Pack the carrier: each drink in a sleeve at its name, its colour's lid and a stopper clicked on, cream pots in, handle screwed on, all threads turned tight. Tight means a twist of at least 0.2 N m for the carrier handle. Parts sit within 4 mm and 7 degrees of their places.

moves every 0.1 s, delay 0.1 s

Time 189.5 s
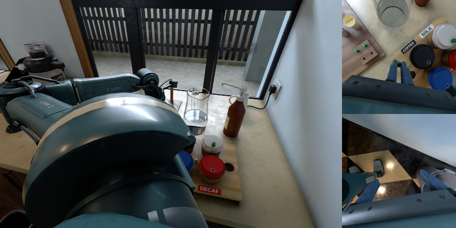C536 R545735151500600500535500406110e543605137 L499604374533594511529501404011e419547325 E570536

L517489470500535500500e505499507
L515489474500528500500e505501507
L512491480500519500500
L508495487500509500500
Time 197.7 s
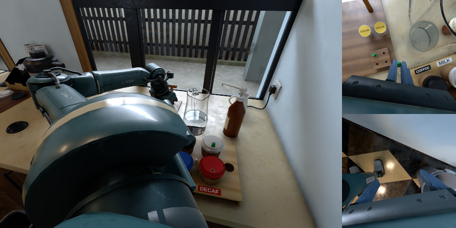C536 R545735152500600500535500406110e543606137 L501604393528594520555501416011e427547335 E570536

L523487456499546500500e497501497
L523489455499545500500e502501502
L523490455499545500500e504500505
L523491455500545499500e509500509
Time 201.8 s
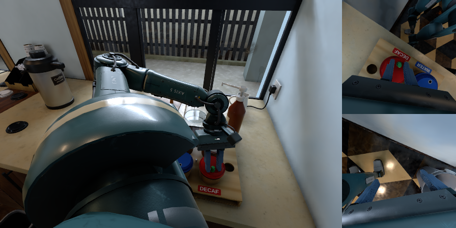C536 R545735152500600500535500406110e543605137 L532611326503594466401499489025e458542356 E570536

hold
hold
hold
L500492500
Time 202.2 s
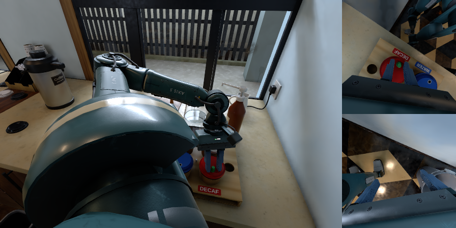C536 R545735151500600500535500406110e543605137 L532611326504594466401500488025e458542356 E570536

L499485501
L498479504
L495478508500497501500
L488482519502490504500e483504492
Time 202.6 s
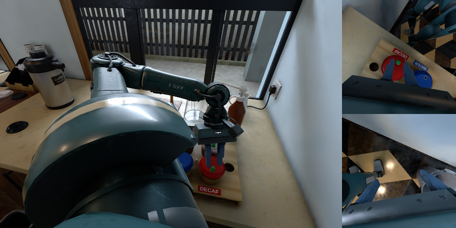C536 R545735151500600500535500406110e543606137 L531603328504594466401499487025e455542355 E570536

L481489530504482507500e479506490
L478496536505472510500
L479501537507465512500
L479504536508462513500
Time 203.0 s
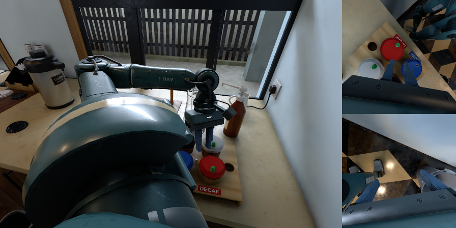C536 R545735151500600500535500406110e543605137 L523600341502597475414489451025e446543351 E570536

L479505536508460512500
L479505537509460510500e488502492
L478505537510460509500e487502492
L479505537510459507500e488502492
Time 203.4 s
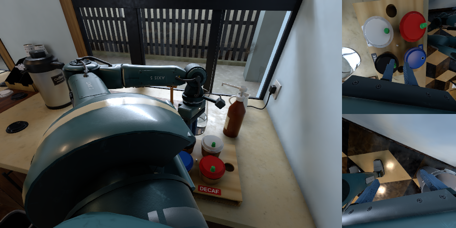C536 R545735151500600500535500406110e543605137 L514602357498599488458488410025e441544348 E570536

L479505536510459505500e491501493
L479505536510459504500e492500494
L479505536511459503500e492499494
L479505536511459502500e494501495
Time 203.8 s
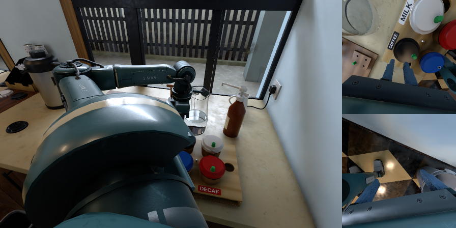C536 R545735152500600500535500406110e543605137 L505604372495600501517502402025e437544345 E570536

L479505536512460501500e494502495
L479505536512460499500
L479505536512459497500
L479506536512460496500
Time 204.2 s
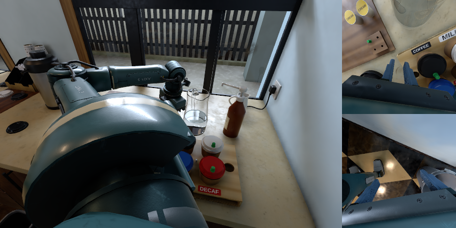C536 R545735151500600500535500406110e543606137 L494606390491598516575517436025e435544343 E570536

L479506536513460495500e498503498
L480508536514460494500e498506498
L480509535514460492500e498505498
L480511534514461491500e499503499
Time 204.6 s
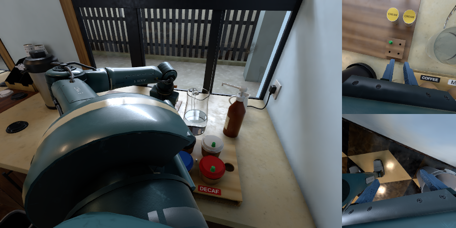C536 R545735152500600500535500406110e543605137 L486610405488595529598515491025e434545342 E570536

L481514532513463490500e502505501
L483520529512470491500
L486524525510477492500
L491522515506486495500
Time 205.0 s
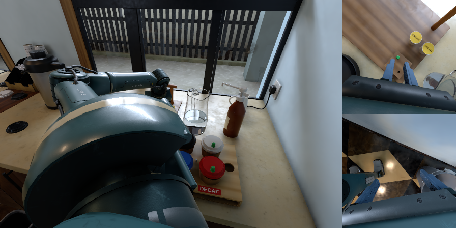C536 R545735151500600500535500406110e543605137 L479617415486591538595503530025e436547343 E570536

L497516507503493498500
L500509502
L500503500
hold
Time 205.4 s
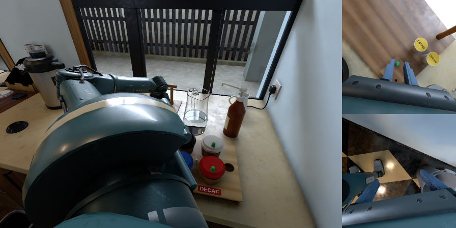C536 R545735152500600500535500406110e543605137 L478622417485591539593500536025e437547345 E570536

hold
hold
L500506499
L500512499
L500517499
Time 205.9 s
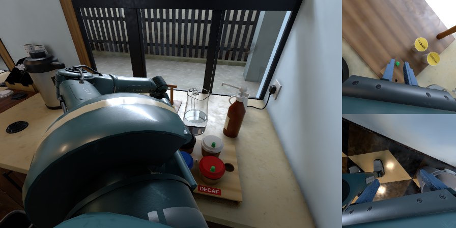C536 R545735152500600500535500406110e543605137 L478624417485591539593500536025e438547345 E570536

L500519500
L500516500
L500510500500500499483e503503502
L500505500e500504500
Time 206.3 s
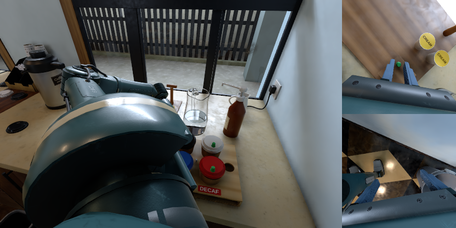C536 R545735151500600500535500406110e543605137 L478631417485591539593500536020e440547347 E570536

L501503500
hold
hold
L500501500500500500496
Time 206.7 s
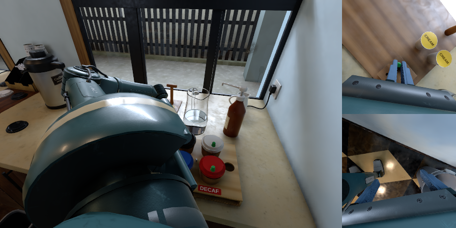C536 R545735151500600500535500406110e543605137 L478631417485591540593499536010e440547347 E570536

hold
L500500500500500500504
L500494500
L500487499
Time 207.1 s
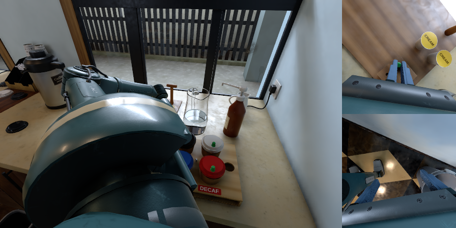C536 R545735151500600500535500406110e543605136 L478630417485591540593499536010e439547346 E570536

L501478495500502500500
L504472491500505500500
L507473484500515500500e481501484
L510477478500526500500e476503478
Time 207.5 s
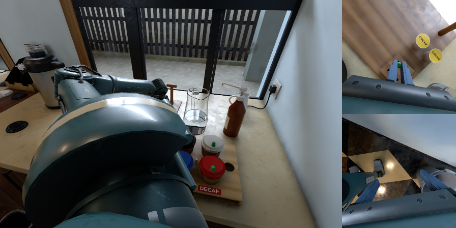C536 R545735151500600500535500406110e543605137 L480621414488591540595499530010e433547341 E570536

L512481474500535500500e474499475
L514484472500540500500e477496476
L514486471500542500500e479495476
L514488471500542500500e483497478
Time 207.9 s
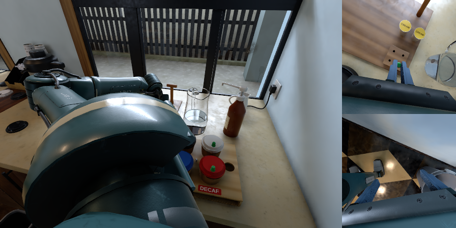C536 R545734151500600500535500406110e543605136 L486612401512591540596500471010e423546331 E570536

L514489470500542500500e486497481
L514489469500542500500e489498484
L513489467500543500500e491498487
L512489467500543500500e494499491
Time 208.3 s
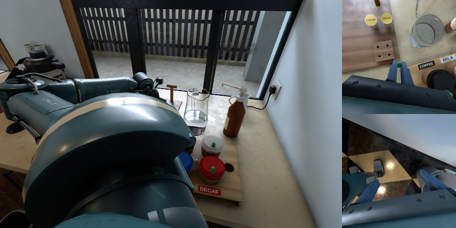C536 R545735152500600500535500406110e543606137 L492608388533591525562499421010e418545324 E570536

L512490467500542500500e497502495
L511489467500542500500e499505498
L511489466501543500500e501503501
L510489466500543500500e503503505
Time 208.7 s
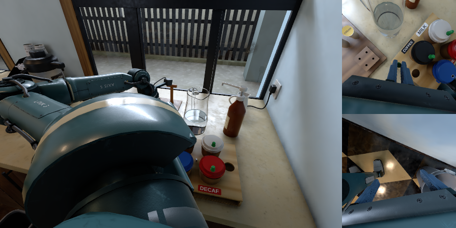C536 R545734151500600500535500406110e543605137 L496603375542591505512499401010e418546322 E570536

L510489466500543500500e506503509
L509489467500542500500e508502512
L508490467500542500500
L507490467500542500500
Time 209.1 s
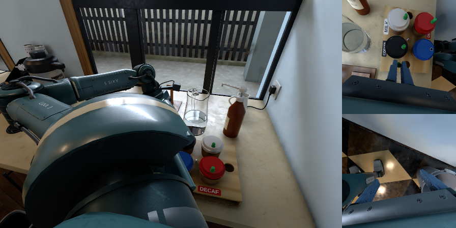C536 R545735152500600500535500406110e543606138 L500599359535591477446500416010e421547327 E570536

L507490467500542499500e514498518
L506492468500541499500e513500517
L506496468500535500500e513498516
L507499471500527500500e513499514
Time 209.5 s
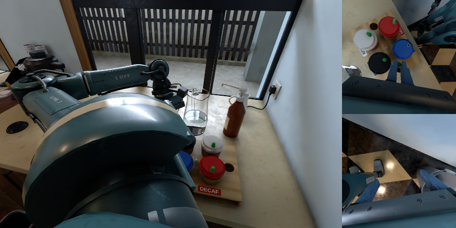C536 R545735152500600500535500406110e543605137 L502595347519591462411500455010e426545334 E570536

L505504479500517500500
L503508488500509500500
L501507495
hold
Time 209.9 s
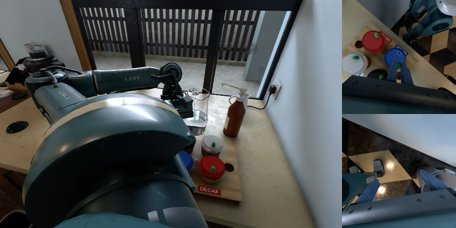C536 R545735151500600500535500406110e543605137 L504597339510591459403500476010e428545336 E570536

hold
hold
hold
L502502495
L503503489
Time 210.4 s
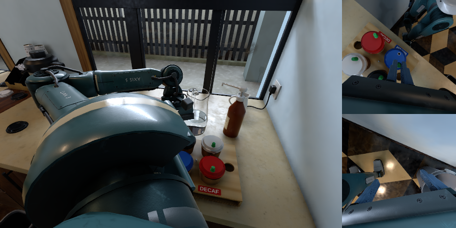C536 R545735151500600500535500406110e543605137 L505598338510591459403500476010e428545336 E570536

L504505486
L504506486
L504509487
L503511489
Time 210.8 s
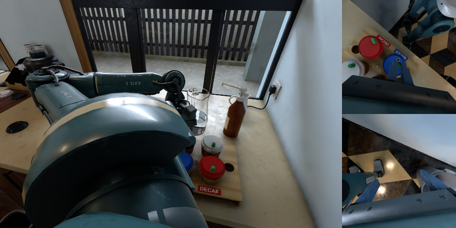C536 R545735152500600500535500406110e543605137 L506601332510591459403500476010e428545336 E570536

L502514492
L501516496
L500517499e503502502
L500516500e503503502
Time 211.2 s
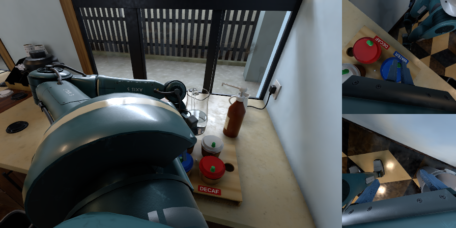C536 R545735152500600500535500406110e543605137 L507607331510591459403500476010e429544337 E570536

L500514501
L500512500
L500510500
L500511501
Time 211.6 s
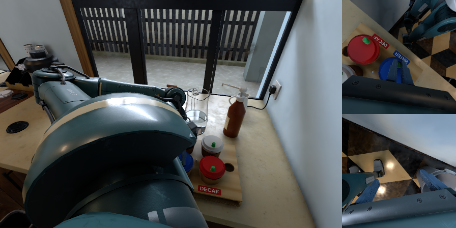C536 R545735152500600500535500406110e543606138 L507610331510590458403500476011e430545339 E570536

hold
hold
L500507501
L500504501501500500514
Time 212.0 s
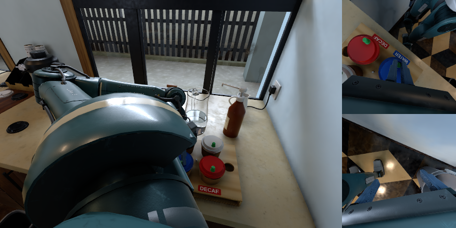C536 R545735152500600500535500406110e543606138 L507610331510590458403500476011e430545338 E570536

L500502501
L500500500
L500498499
hold
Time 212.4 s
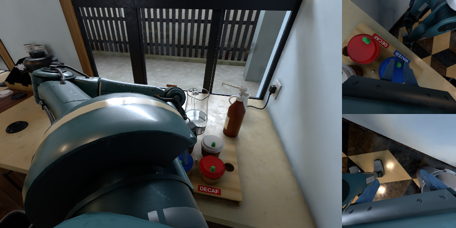C536 R545735152500600500535500406110e543605137 L507610331510591459403500476025e429544338 E570536

hold
hold
hold
hold
L500494500
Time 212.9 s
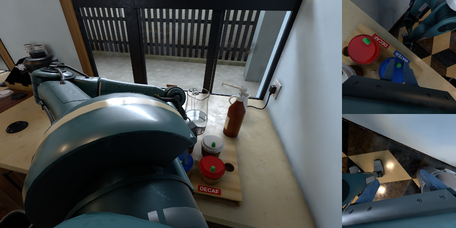C536 R545735151500600500535500406110e543605137 L507610331510591459403500476025e429544338 E570536

L500486501
L499480503
L499478509500499501528e497502498
L498482522501495502500e502503501
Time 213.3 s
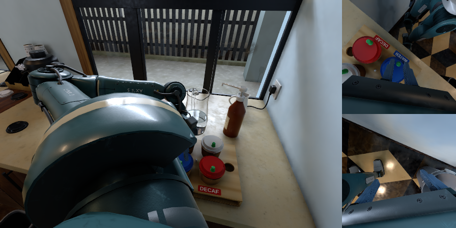C536 R545735152500600500535500406110e543605137 L507603332510591459403500476030e428545337 E570536

L497489536502489504500e503500503
L497497547503481506500e505498505
L496503554505474508500e506497506
L496506556505470508500e506498506
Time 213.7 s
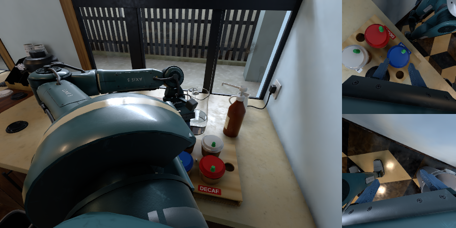C536 R545735151500600500535500406110e543605137 L505600348512593465410495456053e430544338 E570536

L496508557505469508500e508498508
L496509557505469507500e511498510
L496509557506469506500e511498510
L496508557506468504500e512498510
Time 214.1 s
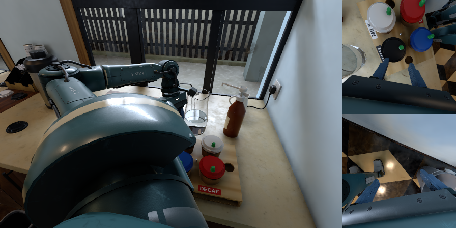C536 R545735152500600500535500406110e543605137 L504603372515596477439491421053e434543342 E570536

L495508557505468503500e514500511
L496508557504468502500
L496508557504468501500
L496508557504468500500
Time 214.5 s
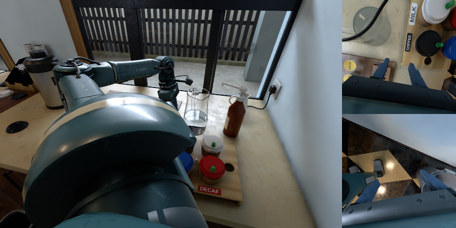C536 R545735151500600500535500406110e543605137 L501607399518598493487495401053e441543348 E570536

L496508557504468498500
L496510557504469497500
L496512556504470497500
L497514549503476497500
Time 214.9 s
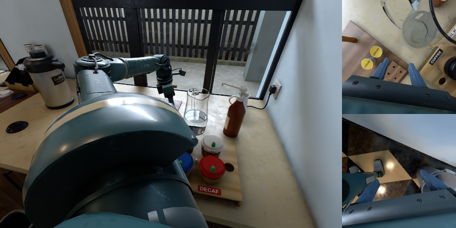C536 R545735152500600500535500406110e543605137 L500610420522598505527499404053e453542354 E570536

L498516539502483498500
L498516525502490499500
L499513513
L499508505501498500500
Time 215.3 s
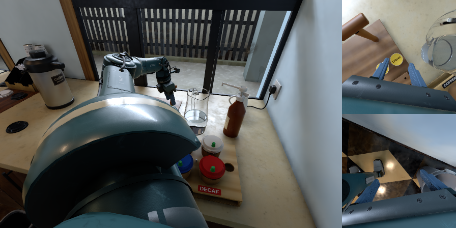C536 R545735151500600500535500406110e543605137 L498617434522597512548500412053e464543358 E570536

hold
L500501501
hold
hold
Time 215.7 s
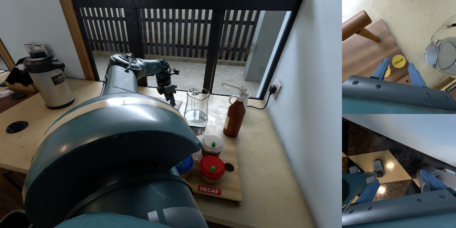C536 R545735152500600500535500406110e543605137 L499618435522597512549500413053e465543359 E570536

hold
L501505500
L501511500501501500497
L501517500
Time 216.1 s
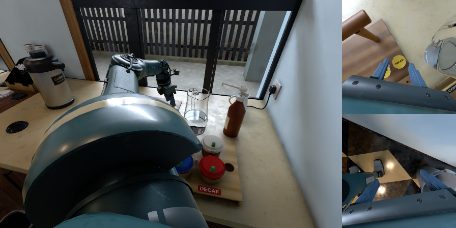C536 R545735151500600500535500406110e543605137 L499620435522597513548500412049e466544359 E570536

L501519500500500499497
L500516500
L500511500500500500497
L500505500
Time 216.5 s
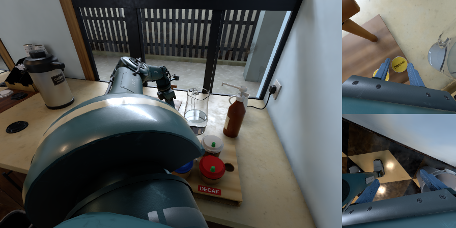C536 R545735151500600500535500406110e543605137 L499627434523597513548500412043e470546359 E570536

L500501500500500500497
L500500500
L500500500500500500497
hold
hold
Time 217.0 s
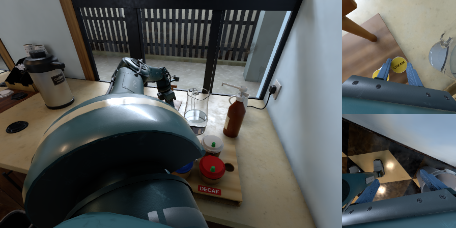C536 R545735151500600500535500406110e543605137 L499627435523597513548500412040e470546360 E570536

L500493499
L500485496
L500477486499499500500
L501473475499497500500
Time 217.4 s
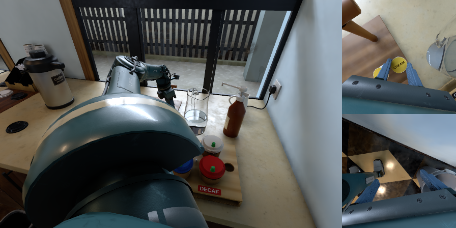C536 R545735151500600500535500406110e543605137 L499621432523597512549500413040e463543358 E570536

L502472463500495500500e448497479
L504472455500494500500e449501476
L509474452500494500500e459500478
L512476450500494500500e468499480
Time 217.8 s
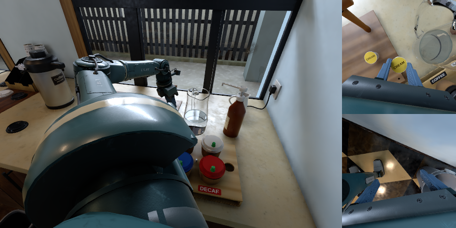C536 R545735151500600500535500406110e543605137 L502608412521596516557501418040e443543349 E570536

L515479450499494500500e477499484
L518480450499493500500e483497488
L523482451499493500500e491497493
L526484452499494500500e498499498
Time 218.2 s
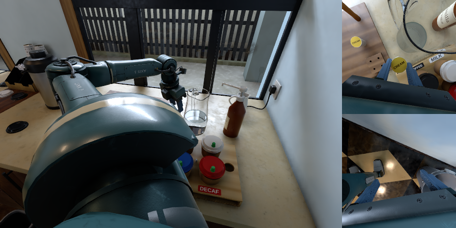C536 R545735152500600500535500406110e543605137 L508600394520596518564501423040e435542343 E570536

L529485454498494500500e504499504
L531486456498493500500e511499509
L534488456499493500500e518499513
L536489458499493500500e524499517
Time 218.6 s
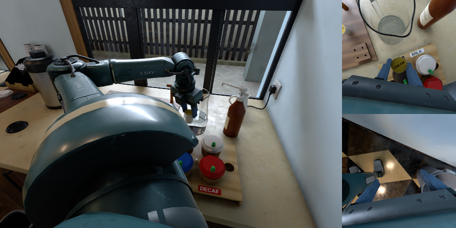C536 R545735151500600500535500406110e543605137 L522594375518596519571501430040e439541346 E570536

L537492459499492500500e531499520
L538496459499492500500
L538501459499492500500
L537507461500492500500
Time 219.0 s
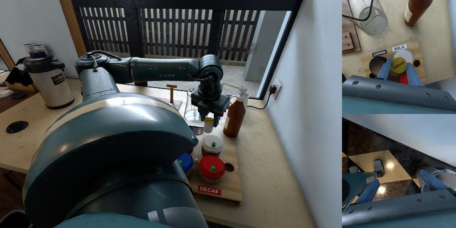C536 R545735152500600500535500406110e543605137 L539592356516597521580500440040e454541355 E570536

L536516463500492500500
L532525467500493500500
L524533475499494500500
L515535484499496500500
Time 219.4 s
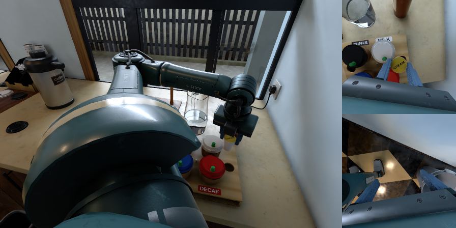C536 R545735152500600500535500406110e543605137 L551602344513597522585500447040e474542360 E570536

L507528492
L502519497
L501509500
hold
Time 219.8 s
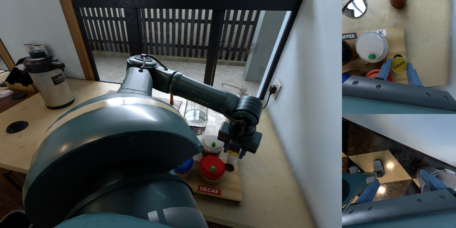C536 R545735151500600500535500406110e543605137 L553611342513597522585500448040e478545361 E570536

L500500500
hold
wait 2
L500506500500499500500
L500512500
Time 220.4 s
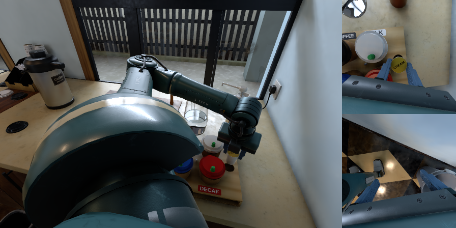C536 R545735151500600500535500406110e543605137 L553612342513597522586500448040e478545361 E570536

L500520500
L500526500501500500500e506502501
L500526500
L501521501
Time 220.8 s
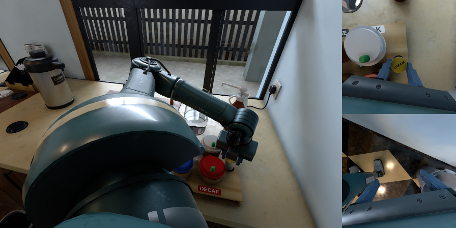C536 R545735151500600500535500406110e543605137 L553622342513596523586500449040e481546361 E570536

L500517500
L500512500
L500508500
L500505500500500500512
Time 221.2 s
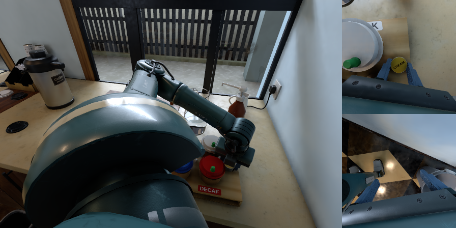C536 R545735152500600500535500406110e543605137 L553628342513597523586500449041e482548361 E570536

L500503500
hold
L500501500
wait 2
L500493500
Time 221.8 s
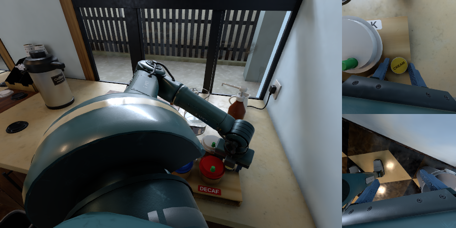C536 R545735152500600500535500406110e543605137 L553628342513596523586500449052e482548361 E570536

L499484500
L499471501
L496461503500499500500
L491454508500498500500
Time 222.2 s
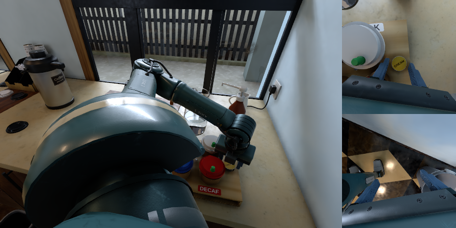C536 R545735152500600500535500406110e543605137 L552619343513596523586500449052e478545361 E570536

L484454515500497500500
L475460524500496500500
L468469531499495500500
L463478537500494500500
